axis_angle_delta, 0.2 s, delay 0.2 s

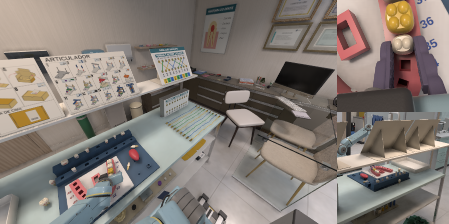R 447 153 66, 72 -24 -66, -30 -95 2, 22. Base. Camera 5 124 697, 61 -57 -56, -68 -73 0

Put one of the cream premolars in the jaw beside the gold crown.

position: 0.1 0.1 0.0; rotation: 0.63 0.63 -0.45 0.1; gripper: 3.2
base: 0.0 0.0 0.0
